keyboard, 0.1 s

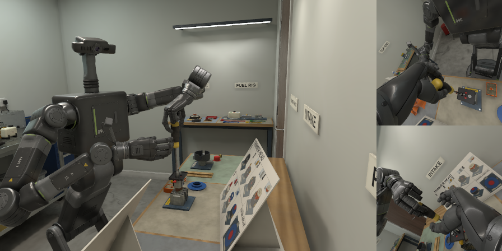R -105 241 927, 51 2 86, 86 -1 -51, 60, tips 15 9 124, 21 85 126, 4 84 125, -12 85 121, -28 87 109. L -58 214 986, 0 100 0, 92 0 40, 22, tips 20 -28 125, 24 -66 126, 5 -65 125, -10 -43 56, -22 -41 51. Base. Camera 1420, -1 20 98, 100 3 0

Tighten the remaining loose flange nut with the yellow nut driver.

L> a1 e5 x16 index 0 1 -1
